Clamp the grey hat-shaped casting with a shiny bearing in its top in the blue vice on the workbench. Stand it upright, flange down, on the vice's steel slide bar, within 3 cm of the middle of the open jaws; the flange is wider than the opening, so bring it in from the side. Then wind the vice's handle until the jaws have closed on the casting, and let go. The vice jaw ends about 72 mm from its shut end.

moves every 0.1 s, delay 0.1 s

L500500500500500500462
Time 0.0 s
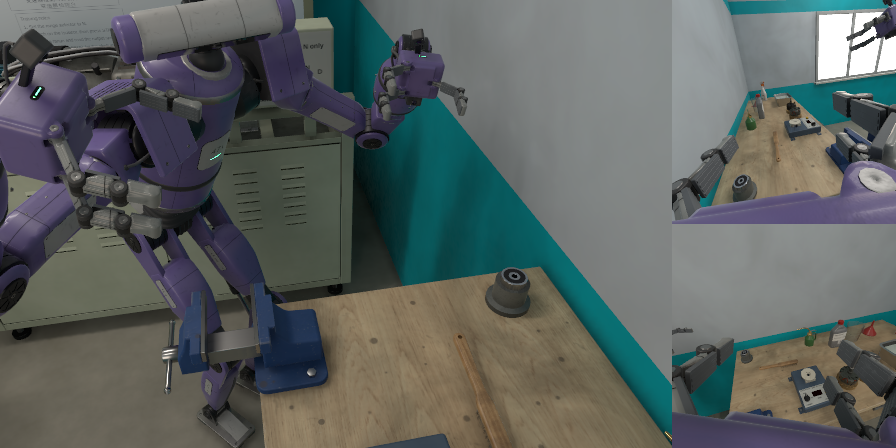C539 R459571365596529495487528405128e372631383 L543611475499507400401489500128e526677579

L503504497504499500500
L508511493511497500500
L513517490516495500500
L517522487518494500500
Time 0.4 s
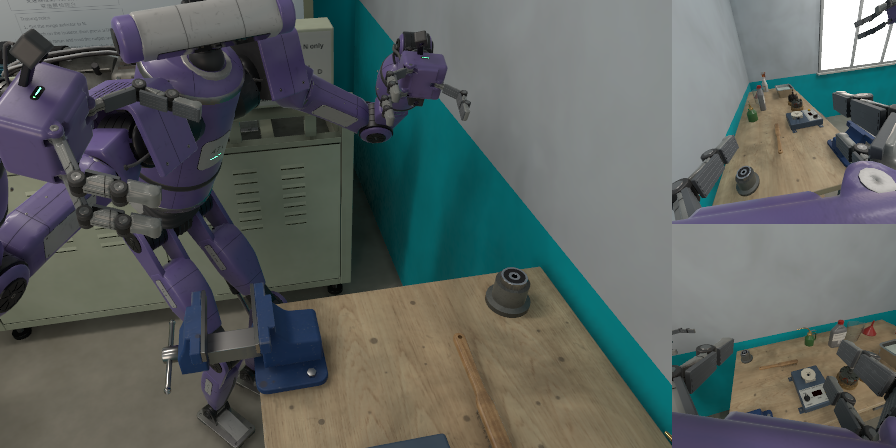C539 R459571365596529495487528405128e372631383 L545614473502518402401489496127e529673581

L520526485518494500500
L523530483518495500500
L524532481519495500500
L525533480519494500500e518476481
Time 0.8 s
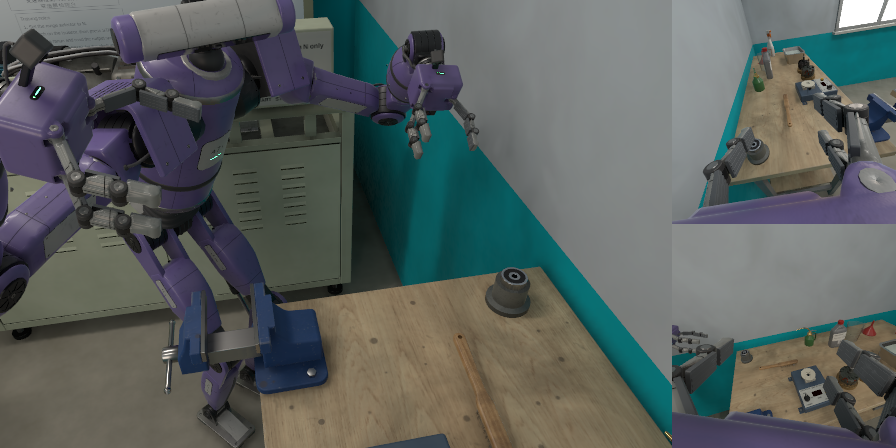C539 R459571365596529495487527405128e372631383 L554626466510544411401492485090e537660581

L526534480518494499500e516482475
L527535479518495499500
L527535479518494500500
L526534479518494500500
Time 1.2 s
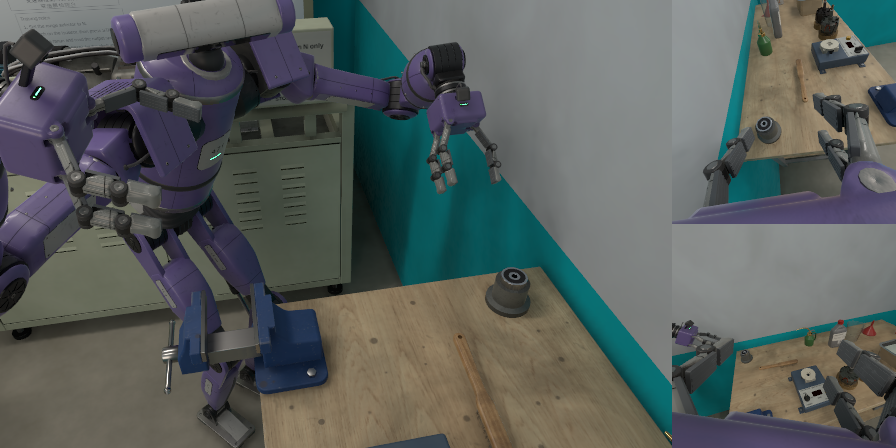C539 R459571365596529495487527405128e372631383 L566641457517567427403498476090e544651571

L524533479518495500500
L523531480518495500500
L522529482518494499500
L520526483518494499500
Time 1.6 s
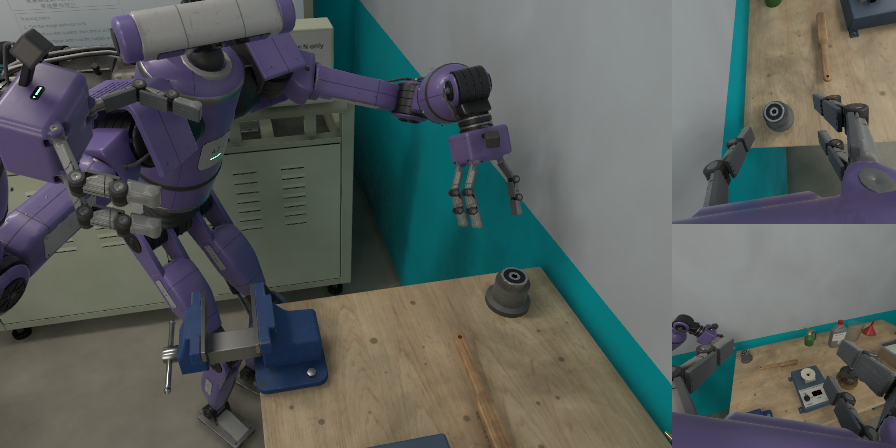C539 R459571365596529495486527405128e372631383 L577655448522584450405506468090e549645554

L516522486518495500500
L512518489517495500500
L507511493512496499500
L502504496
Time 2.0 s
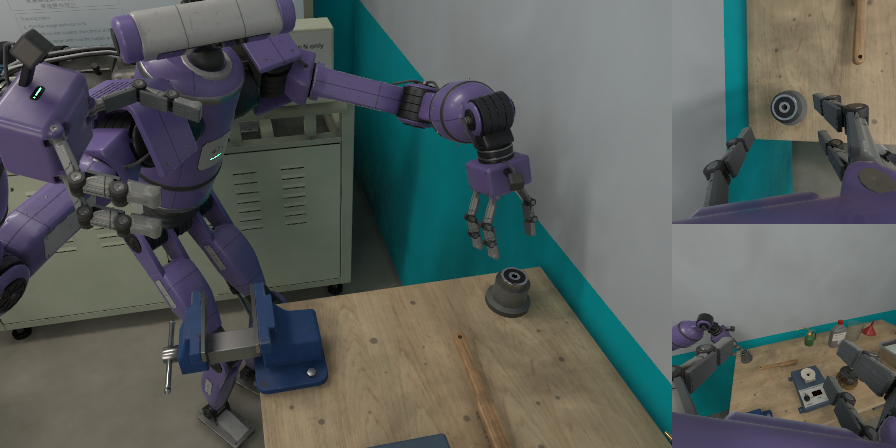C539 R459571364596529495487528405128e372631383 L584665443525594475408515464090e550639536

L500501499501500500500
hold
L500500499500500500482
L502502496502500502500
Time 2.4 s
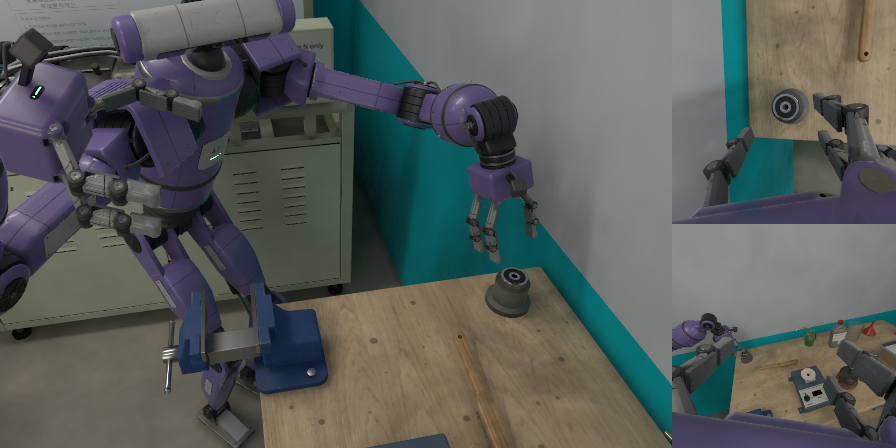C539 R459571365596529495487527405128e372631383 L584665442526594478408516463090e550638532

L505506493505500506500
L508511489506500508500
L510517486507500508500
L509520488507500508500
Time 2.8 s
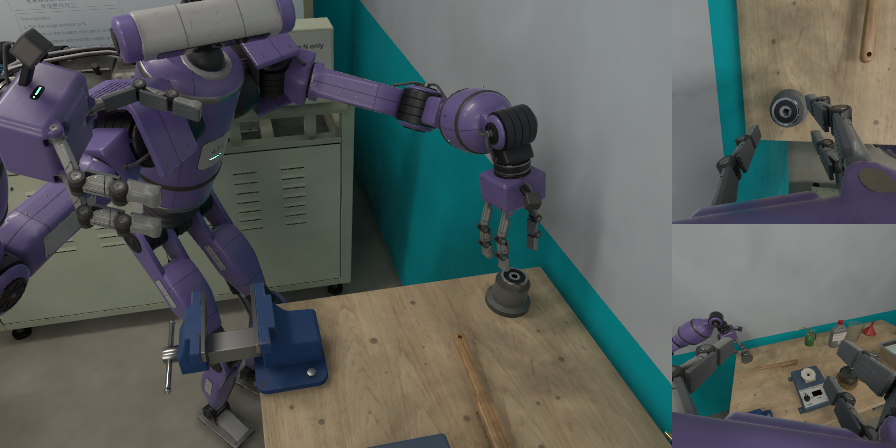C539 R459571365596529495487527405128e372631383 L587669439517597485407510464072e549635525

L506522492507500508500
L503521496507500508500
L500518499507500508500
L499513500505500505500
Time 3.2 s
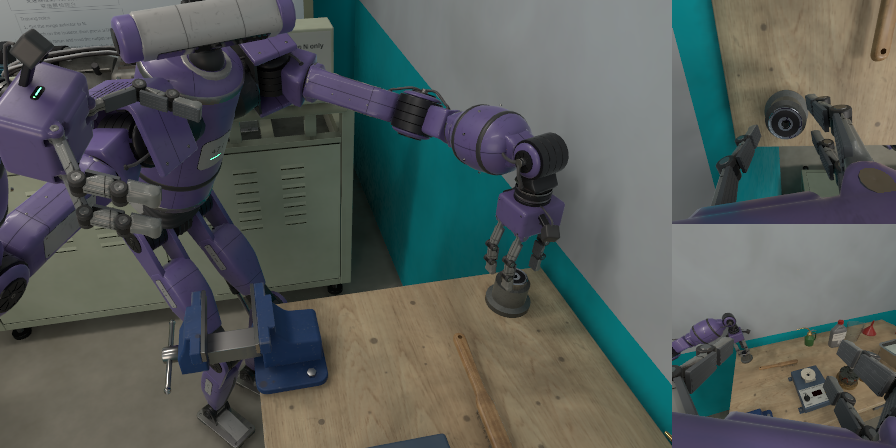C539 R459571365596529495487527405128e372631383 L589678436503600497406502465072e545632510

L500509500
L500505500
L501502500500500500500
hold
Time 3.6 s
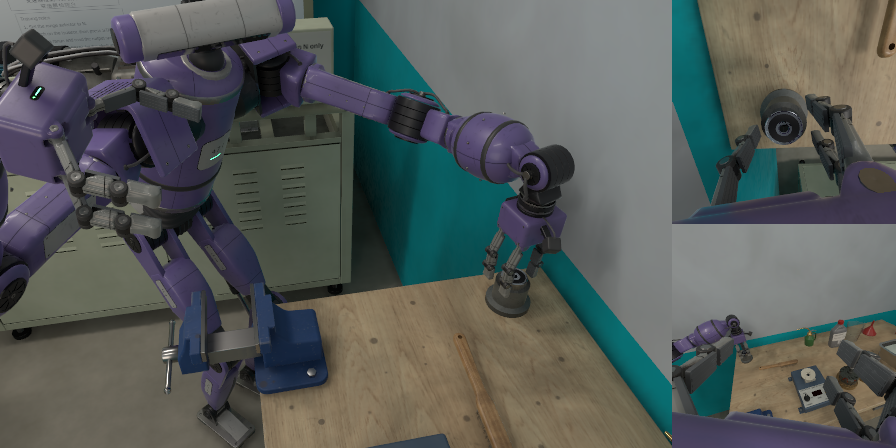C539 R459571365596529495487527405128e372631383 L589682436500600500406500465072e543631505

L500500500500500500460
L499500500500500500460
L500500501500500500460
hold
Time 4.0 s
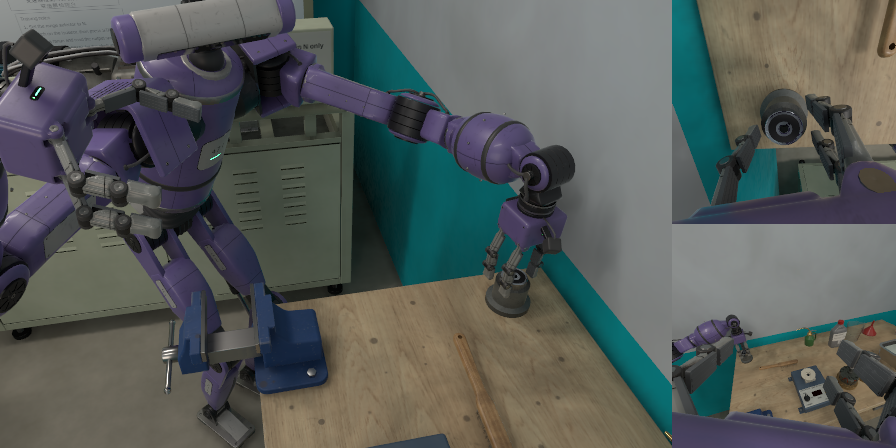C539 R459571365596529495487528405128e372631383 L589682436500600500406500465072e542631505

L500500500
L500500499500500500460
L500500499500500500460
L499500499500500500490
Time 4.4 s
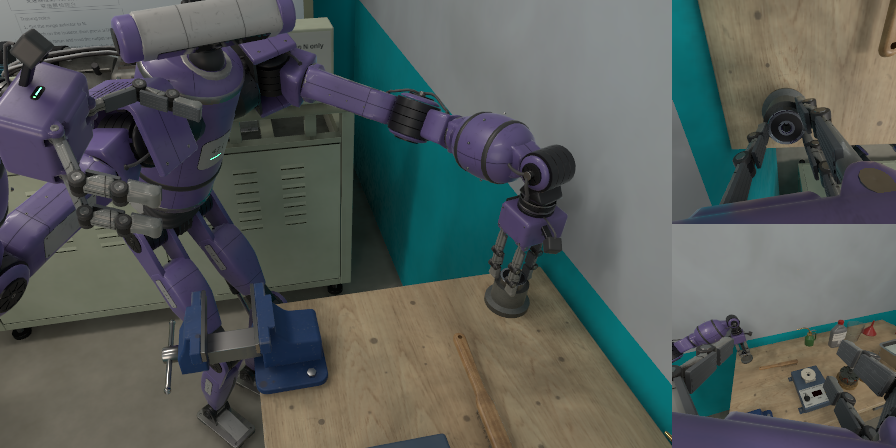C539 R459571365596529495487527405128e372631383 L589682436500600500406500465044e542631505

L499500499500500500490
L499500499500500500490
hold
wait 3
R498505500 L499492500
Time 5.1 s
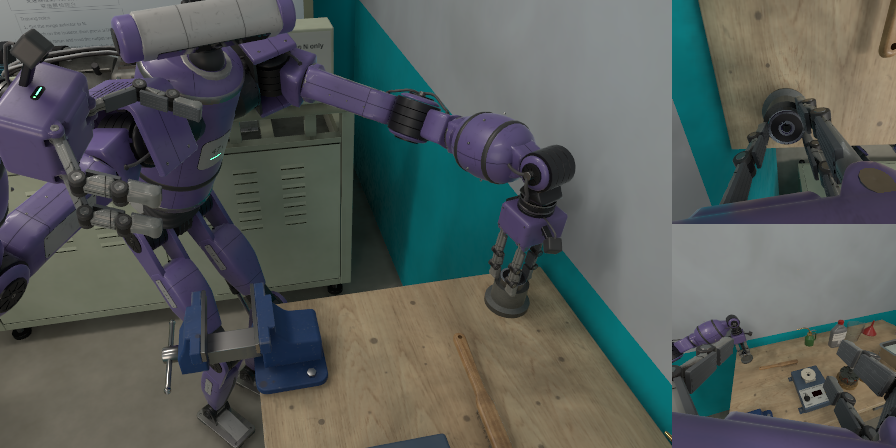C539 R459571365596529495487528405128e372631383 L589682436500600500406500465044e542631505

R496511500501500501500 L498485500
R495513500 L491480499499497500500
R495513501501501501500 L480478499499494499500
R494516502502501502500 L470482501499492499500
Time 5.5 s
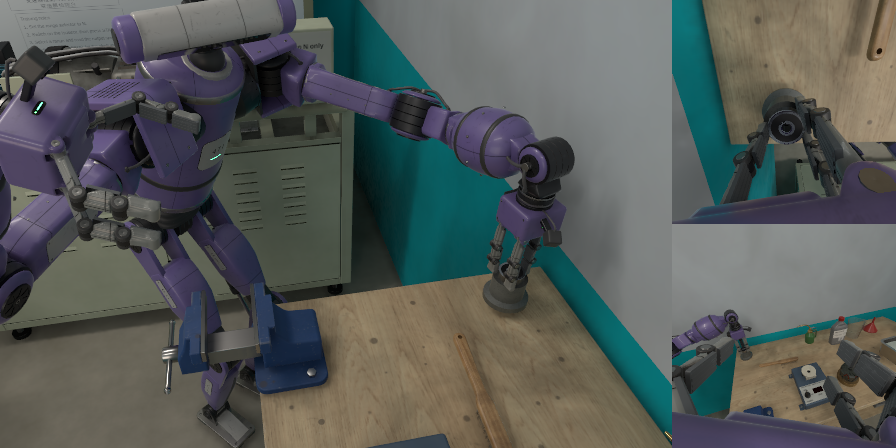C539 R458575364595530495486528405128e372635383 L586677435500600500408500462044e543630506

R493518501 L464486501499490500500e506507518
R493520501502500502500 L459490500499487500500e507499518
R493522501502501502500 L455490499499486500500e508489518
R492522501502501502500 L450490500499486500500e508483516
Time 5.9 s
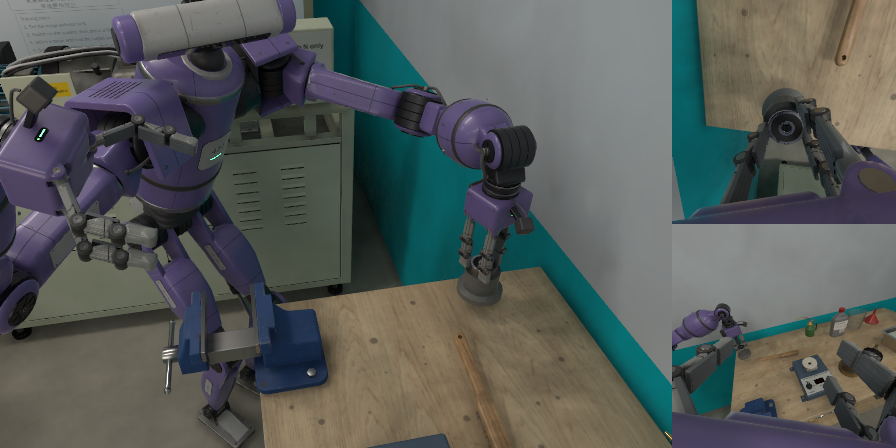C539 R455584365594532495484531406128e371641385 L570672436503600498415501447044e546632514

R492524501503500502500 L448491500499485500500e506480511
R492524501503500502500 L446492500499484501500e504477507
R492525501502501502500 L446492500499484501500e502484502
R491526501502501502500 L446493500500483500500e499492495
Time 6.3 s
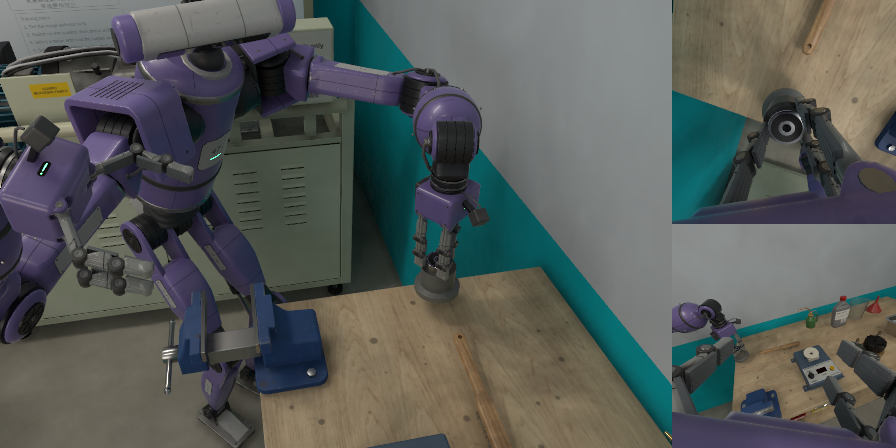C539 R452594365594535495482534408128e370650388 L547669436504600497430501429044e549625520

R491526501503500502500 L445494499500483500500e498488491
R492526501502500503500 L445493498499483500500e496486487
R491527501502501503500 L445494499499483500500e494493482
R491526502503501502500 L445493498499484500500e493495480
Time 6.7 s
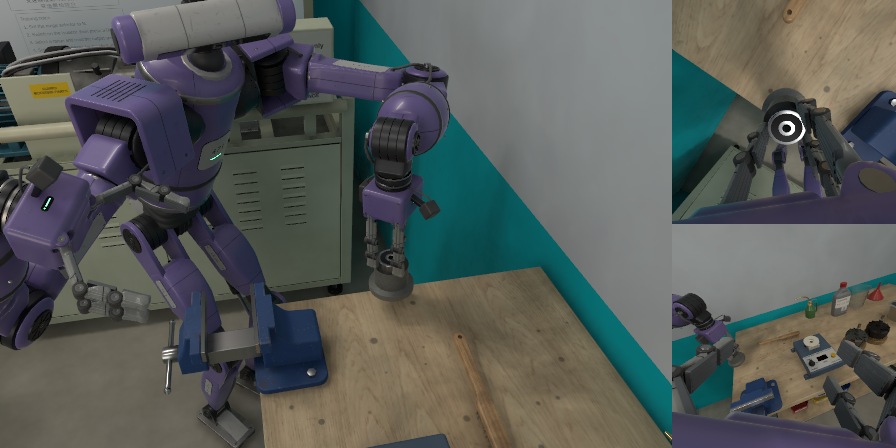C539 R448606366592538495480536409128e368659392 L523668436505600498451501413044e548620517

R492527501503500502500 L445495499500484501500e491485477
R492525501502500502500 L445494498500484501500e489482475
R491525501502501503500 L445495498500485501500e486490471
R492525501502501503500 L445495498500485501500e484496469
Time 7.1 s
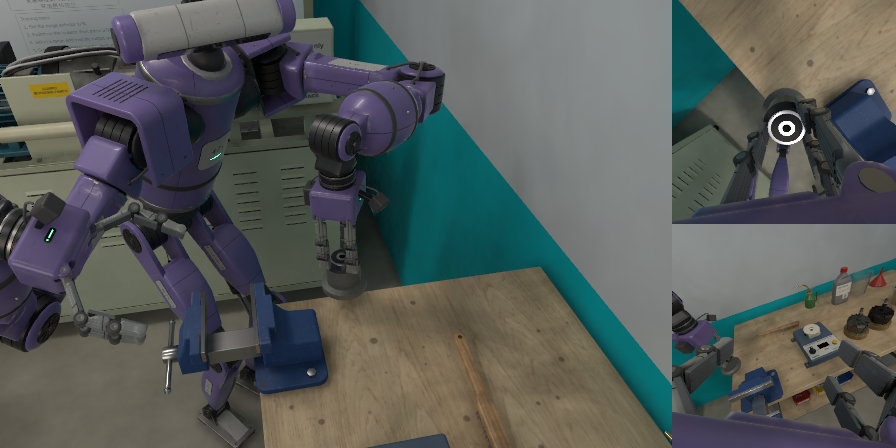C539 R445618366591541496478539411128e366667398 L499666436505600499473500404044e544616507

R492524501502501502500 L446495497500485501500e481497467
R493522501502500502500 L447495496500486501500e479496467
R493521501502500502500 L448496496500487502500e478496469
R493521501503501502500 L451496496500488502500e477496471
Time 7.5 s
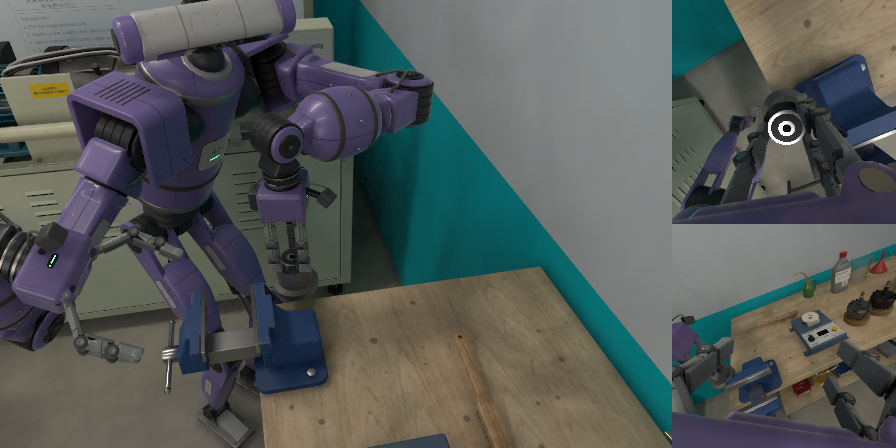C539 R441628366590544496476541412128e364674403 L475665435504600500495501400044e536614492

R494519501 L454496495500489502500e476497472
R495517501501500501500 L458496493499490502500e475497474
R495514501501500501500 L463497492499492502500e477497478
R496512501502500502500 L471497491499493502500
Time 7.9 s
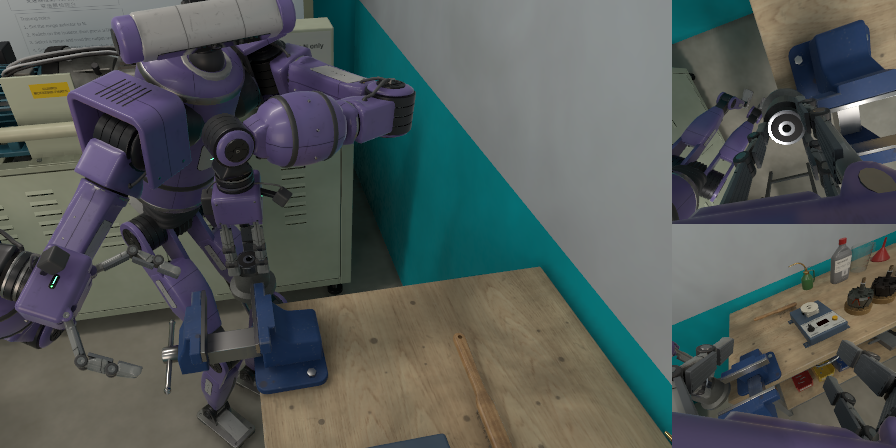C539 R439636367589545497475543414128e363679409 L456665432502600501511500401044e525613480

R497512501e490501508 L478498493499495501500
R498507500e490500506 L489498496499497501500
L496498499
R500499501500501500500
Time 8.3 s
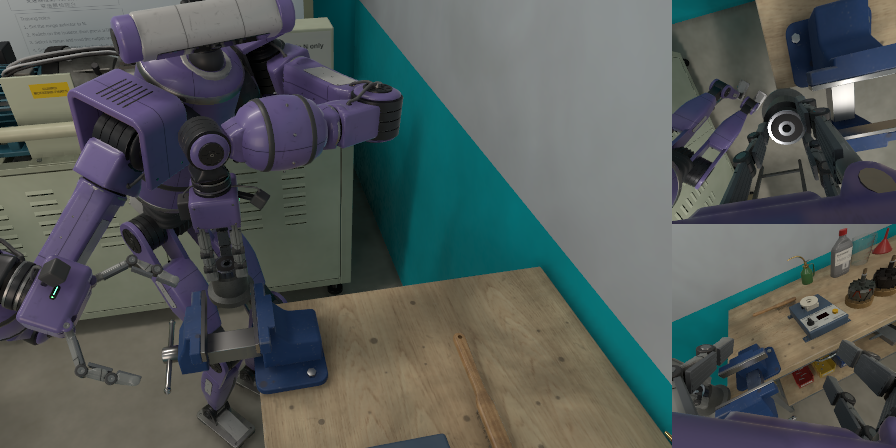C539 R437640367588547497474544414128e360680412 L447665430500600500518500402044e518613474

L501497500
hold
R499501500 L500497499
R497510500501500501500 L501497493
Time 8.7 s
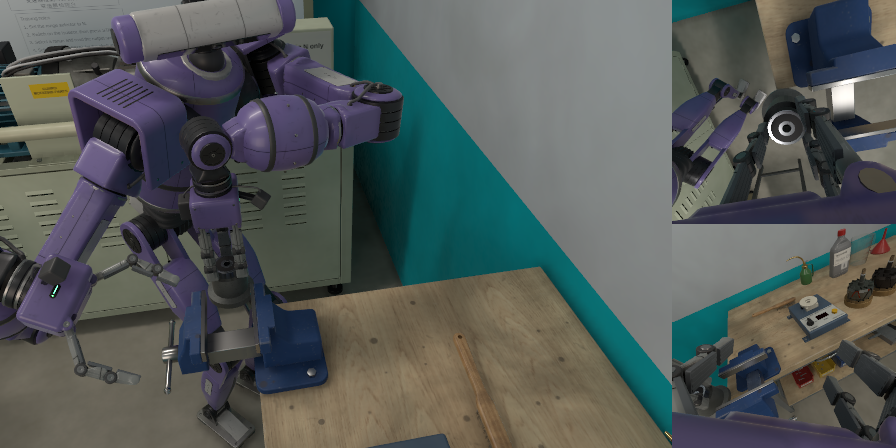C539 R437640367588547497473544414128e359680412 L448665429500600500518500402044e519613474

R494521500502500502500 L503497486
R491530499503501502500 L504497479
R489536499503501503500 L505497475
R488541500504501503500e497517524 L505498472
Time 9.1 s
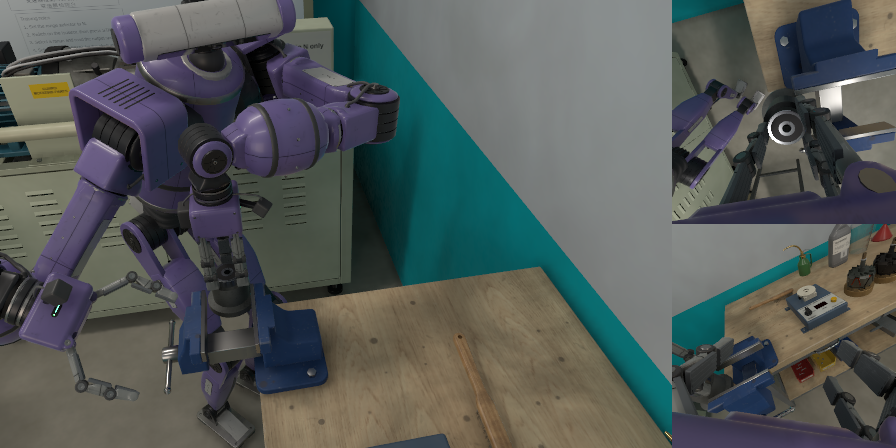C539 R435651367587549497471546416128e358684417 L449665422500600500518500402044e517613473

R487544500504502503500e498517525 L505498472
R487546500504502504500e497515526 L505497473499501500500
R488547501504501504500e496513524 L504497475
R489546501504501503500e497511523 L503497478
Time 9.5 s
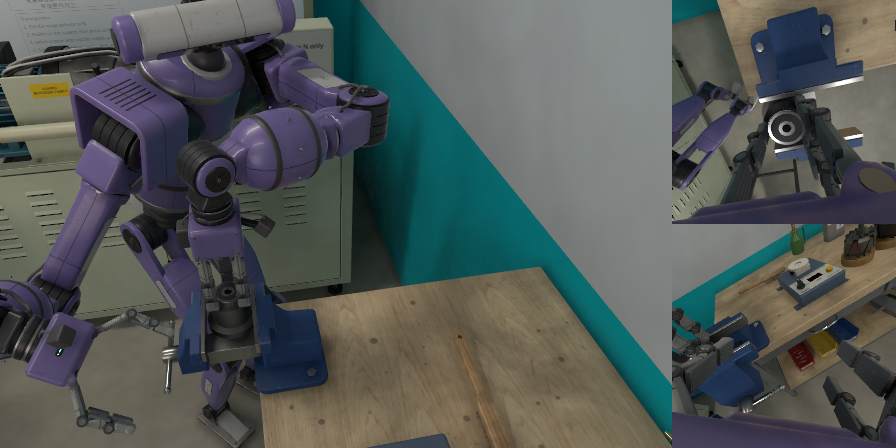C539 R429670367585553499467550420128e357691428 L451665410499600500517500401044e512612469

R490543501504502503500e498510521 L504499482
R493538501503501503500e500508517 L503499486
R496533501502501503500e501507514 L502500491
R500524501 L501500496
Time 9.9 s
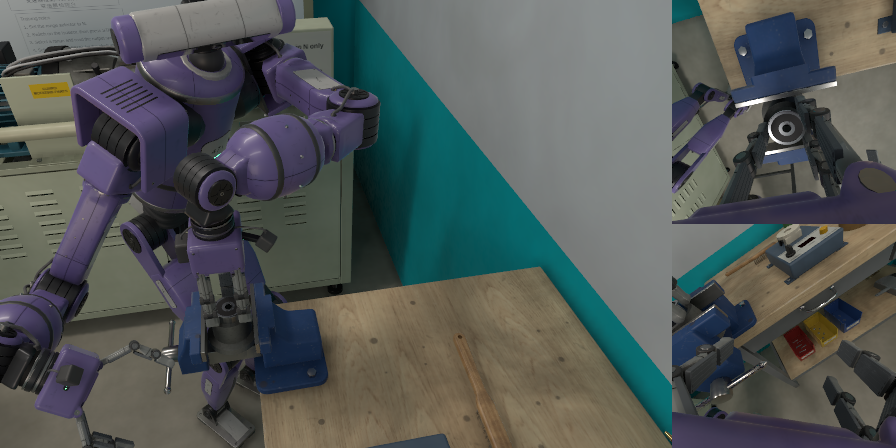C539 R426689367583556500464553423128e356695437 L452665402500600500517500401044e507612467

R503515502 L500501499
R503507501
L500499501
hold
